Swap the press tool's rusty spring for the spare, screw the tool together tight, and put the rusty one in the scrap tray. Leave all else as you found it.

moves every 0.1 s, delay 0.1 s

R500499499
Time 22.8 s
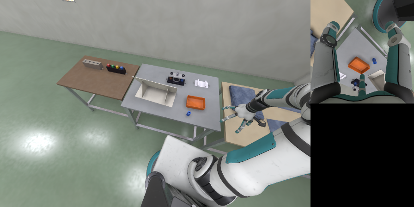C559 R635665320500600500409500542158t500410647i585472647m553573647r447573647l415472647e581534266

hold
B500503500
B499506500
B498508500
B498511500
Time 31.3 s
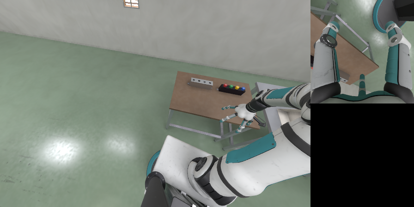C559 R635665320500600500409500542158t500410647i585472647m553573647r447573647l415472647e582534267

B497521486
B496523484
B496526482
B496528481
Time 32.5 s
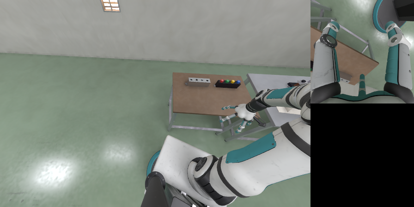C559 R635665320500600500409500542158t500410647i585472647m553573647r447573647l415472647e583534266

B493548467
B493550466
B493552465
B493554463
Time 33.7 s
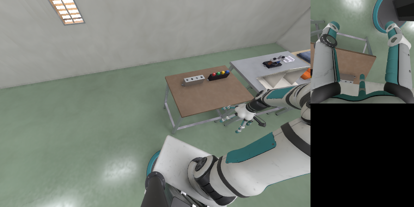C559 R635665320500600500409500542158t500410647i585472647m553573647r447573647l415472647e584534266

B492565455
B492566455
B492566455
B492567454
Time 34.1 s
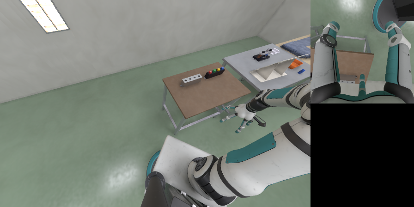C559 R635665320500600500409500542158t500410647i585472647m553573647r447573647l415472647e584534266

B492568454
B491568454
B491568454
B492569453
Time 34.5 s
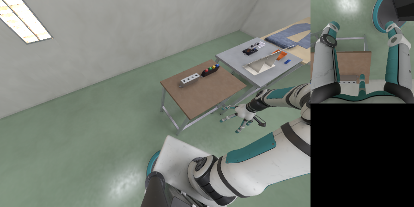C559 R635665320500600500409500542158t500410647i585472647m553573647r447573647l415472647e584534266

B492569453
B492568453
B492568453
B492568453
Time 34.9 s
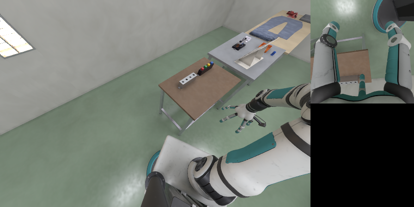C559 R635665320500600500409500542158t500410647i585472647m553573647r447573647l415472647e584534266

B491568454
B491568454
B492567454
B492566455
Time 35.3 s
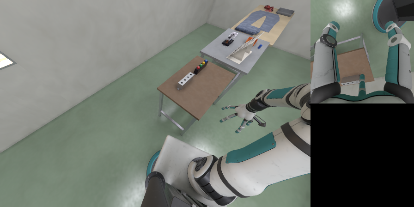C559 R635665320500600500409500542158t500410647i585472647m553573647r447573647l415472647e584534266

B492565455
B492565456
B492564457
B492563457
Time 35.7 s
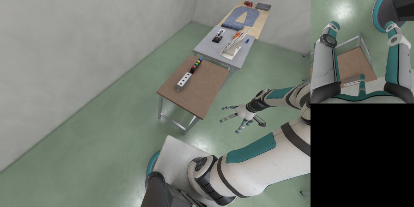C559 R635665320500600500409500542158t500410647i585472647m553573647r447573647l415472647e584534266

B492561458
B492560459
B493559460
B493558460
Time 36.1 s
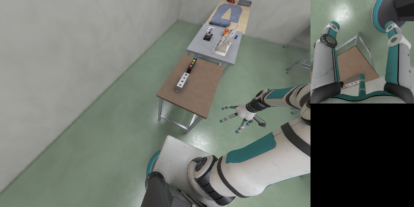C559 R635665320500600500409500542158t500410647i585472647m553573647r447573647l415472647e584534266

B493556461
B493554463
B493553464
B493551465
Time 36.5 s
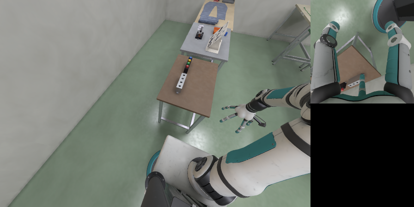C559 R635665320500600500409500542158t500410647i585472647m553573647r447573647l415472647e584534266

B493549466
B493547468
B494545469
B494543471
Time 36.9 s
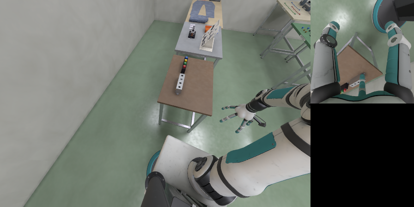C559 R635665320500600500409500542158t500410647i585472647m553573647r447573647l415472647e583534266

B494541472
B494539473
B495537475
B495534477
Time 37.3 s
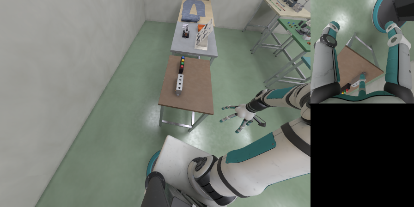C559 R635665320500600500409500542158t500410647i585472647m553573647r447573647l415472647e583534266

B496532478
B496530480
B496527481
B496524483
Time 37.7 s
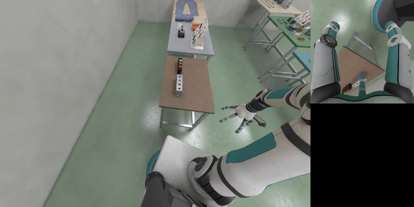C559 R635665320500600500409500542158t500410647i585472647m553573647r447573647l415472647e583534266

B497522485
B497520487
B497517488
B498514490
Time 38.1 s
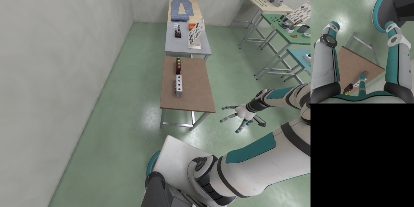C559 R635665320500600500409500542158t500410647i585472647m553573647r447573647l415472647e582534266

B498512492
B498509494
B499507495
hold
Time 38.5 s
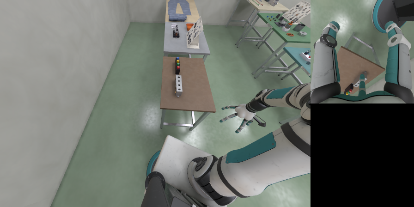C559 R635665320500600500409500542158t500410647i585472647m553573647r447573647l415472647e582534266

hold
hold
hold
hold
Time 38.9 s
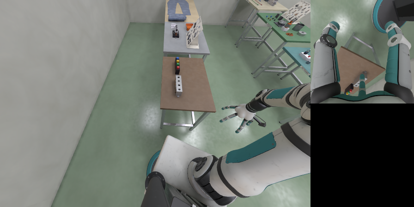C559 R635665320500600500409500542158t500410647i585472647m553573647r447573647l415472647e581534266

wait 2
B500503499
B501507497
B501511495
B501516494
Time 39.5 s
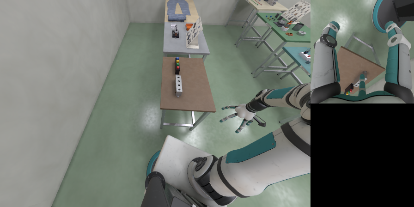C559 R635665320500600500409500542158t500410647i585472647m553573647r447573647l415472647e581534267

B501520493
B502524491
B503528489
B503533487
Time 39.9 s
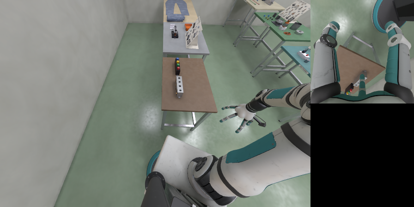C559 R635665320500600500409500542158t500410647i585472647m553573647r447573647l415472647e581534267

B503537485
B504540484
B504544483
B505547482
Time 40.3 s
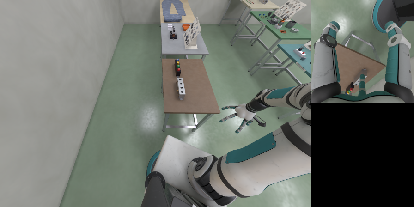C559 R635665320500600500409500542158t500410647i585472647m553573647r447573647l415472647e581534267

B505551480
B505554479
B505557477
B506560476
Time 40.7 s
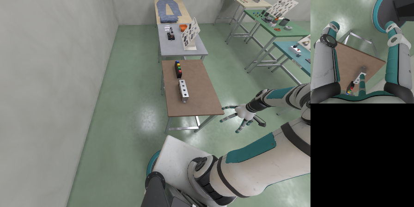C559 R635665320500600500409500542158t500410647i585472647m553573647r447573647l415472647e581534267

B507563475
B507565475
B507567474
B507569473
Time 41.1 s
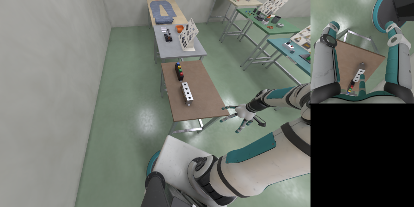C559 R635665320500600500409500542158t500410647i585472647m553573647r447573647l415472647e581534267

B507571472
B507573471
B508574471
B508575470
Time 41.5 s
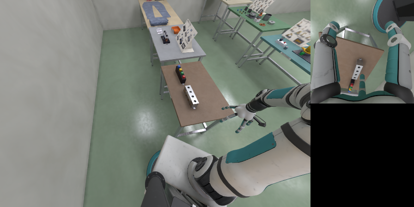C559 R635665320500600500409500542158t500410647i585472647m553573647r447573647l415472647e581534267

B508576470
B508576470
B508576470
B508577470
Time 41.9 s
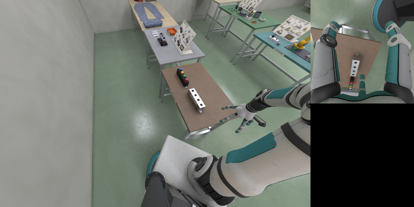C559 R635665320500600500409500542158t500410647i585472647m553573647r447573647l415472647e582534267

B508577470
B508576470
B508575470
B508575470
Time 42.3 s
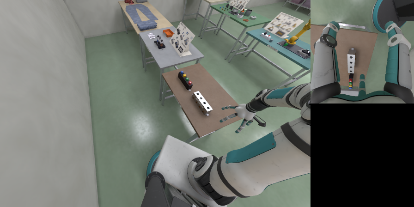C559 R635665320500600500409500542158t500410647i585472647m553573647r447573647l415472647e582534267

B508574471
B508572472
B507570473
B507568473
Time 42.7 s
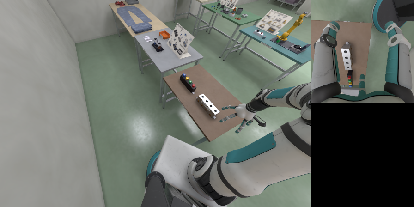C559 R635665320500600500409500542158t500410647i585472647m553573647r447573647l415472647e582534266

B507566474
B506564475
B506562476
B506559477
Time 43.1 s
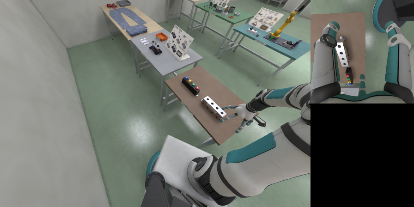C559 R635665320500600500409500542158t500410647i585472647m553573647r447573647l415472647e582534266

B506555478
B505552479
B505549480
B504546482
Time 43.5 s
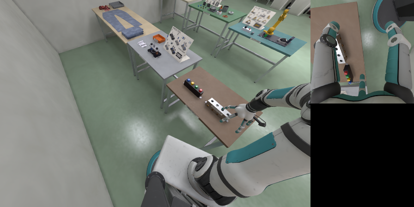C559 R635665320500600500409500542158t500410647i585472647m553573647r447573647l415472647e582534266

B504543484
B503539485
B503534486
B503530488
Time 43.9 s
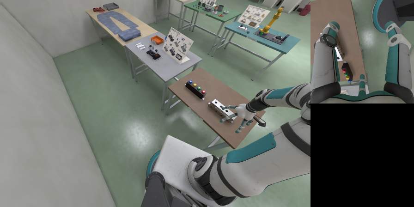C559 R635665320500600500409500542158t500410647i585472647m553573647r447573647l415472647e582534266

B502527489
B502523491
B501518493
B501513495
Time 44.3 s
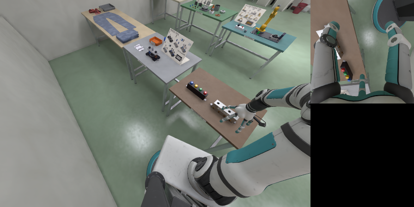C559 R635665320500600500409500542158t500410647i585472647m553573647r447573647l415472647e582534266

B501509496
B501505498
B500503499
B501503500
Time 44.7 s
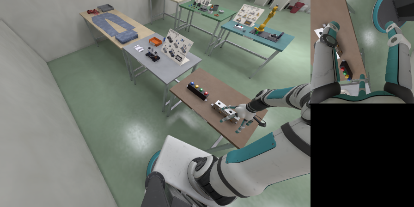C559 R635665320500600500409500542158t500410647i585472647m553573647r447573647l415472647e582534266

B503506499
B505510498
B507514497
B509517497
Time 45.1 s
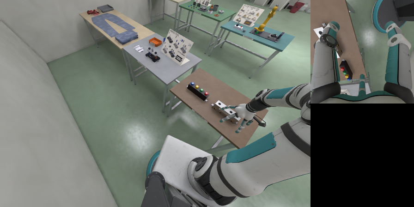C559 R635665320500600500409500542158t500410647i585472647m553573647r447573647l415472647e581534267

B511520496
B512523495
B513527495
B515530494
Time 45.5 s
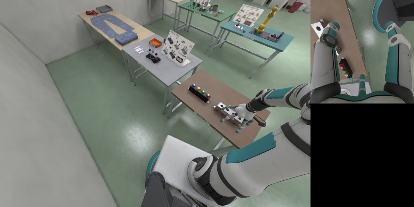C559 R635665320500600500409500542158t500410647i585472647m553573647r447573647l415472647e581534267

B517533494
B518536493
B520539492
B521542492
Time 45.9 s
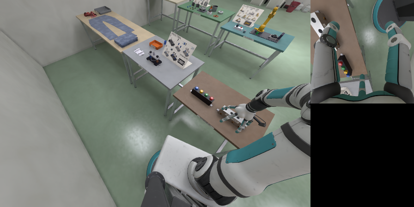C559 R635665320500600500409500542158t500410647i585472647m553573647r447573647l415472647e581534267

B523544492
B524547491
B525550490
B526552489
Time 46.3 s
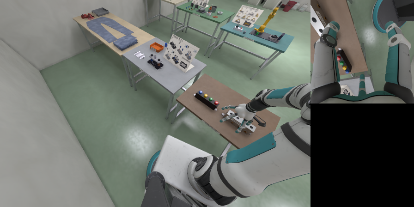C559 R635665320500600500409500542158t500410647i585472647m553573647r447573647l415472647e581534267

B528554489
B529556489
B530559489
B531560488
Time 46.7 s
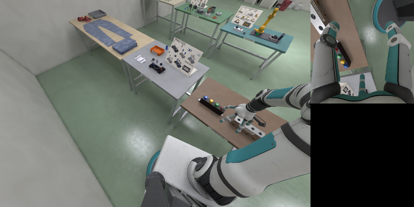C559 R635665320500600500409500542158t500410647i585472647m553573647r447573647l415472647e581534267

B532562488
B532563488
B533565488
B534566487
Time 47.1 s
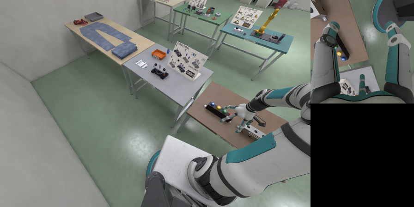C559 R635665320500600500409500542158t500410647i585472647m553573647r447573647l415472647e581534267

B534567487
B535567487
B535568486
B536569486
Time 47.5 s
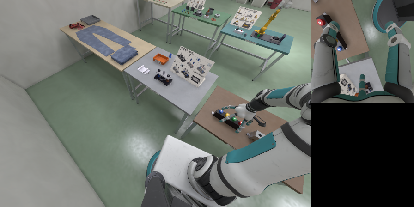C559 R635665320500600500409500542158t500410647i585472647m553573647r447573647l415472647e582534267

B536570486
B536569487
B535569487
B535569486
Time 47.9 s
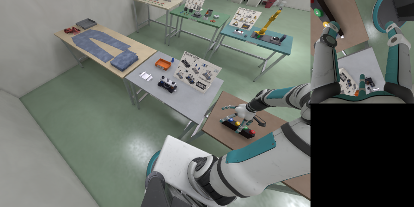C559 R635665320500600500409500542158t500410647i585472647m553573647r447573647l415472647e582534266

B535569486
B535569487
B535568487
B535567487
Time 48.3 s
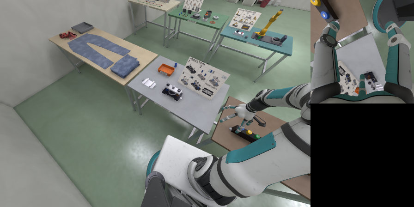C559 R635665320500600500409500542158t500410647i585472647m553573647r447573647l415472647e581534267

B534566487
B533565487
B532563487
B532561488
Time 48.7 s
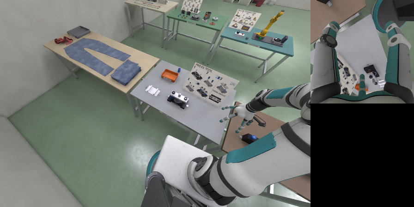C559 R635665320500600500409500542158t500410647i585472647m553573647r447573647l415472647e581534266

B531560488
B530559489
B529557489
B528554489
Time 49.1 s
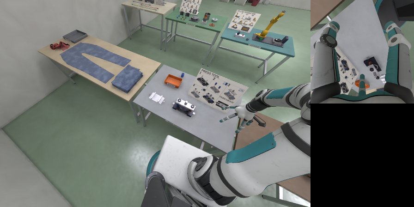C559 R635665320500600500409500542158t500410647i585472647m553573647r447573647l415472647e581534266

B526552490
B525550491
B524547491
B523544491
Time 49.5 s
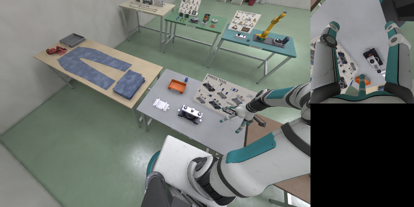C559 R635665320500600500409500542158t500410647i585472647m553573647r447573647l415472647e581534266

B521542492
B520540492
B519536493
B517533493
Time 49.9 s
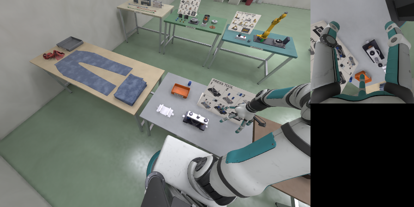C559 R635665320500600500409500542158t500410647i585472647m553573647r447573647l415472647e581534266

B515530494
B513527495
B512524496
B510521496
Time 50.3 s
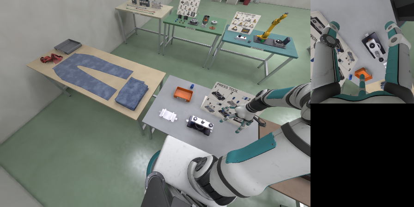C559 R635665320500600500409500542158t500410647i585472647m553573647r447573647l415472647e582534266

B509517496
B507513497
B505510498
B503507499
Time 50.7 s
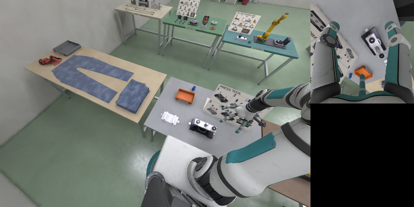C559 R635665320500600500409500542158t500410647i585472647m553573647r447573647l415472647e582534266

hold
hold
hold
Ri501500500l499500500
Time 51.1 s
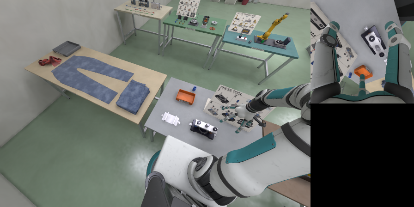C559 R635665320500600500409500542158t500410647i585472647m553573647r447573647l415472647e582534266

Ri506498497l494498497
Ri514496493l486496493
Ri517494490l483494490
Ri520494487l480494487
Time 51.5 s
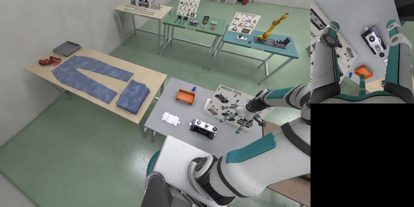C559 R635665320500600500409500542158t500410647i591470644m553573647r447573647l409470644e581534266

hold
Ri510497492l490497492
hold
hold
